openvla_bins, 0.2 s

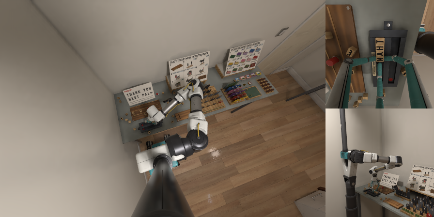R -113 135 1136, -12 39 91, -21 89 -40, 19, tips 0 -19 199, 16 10 200, -9 5 197. Base. Camera 1141, 0 -36 -93

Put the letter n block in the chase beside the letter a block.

128 127 126 128 128 128 32 128 125 128 130 129 127 127 128 128 128 128 128
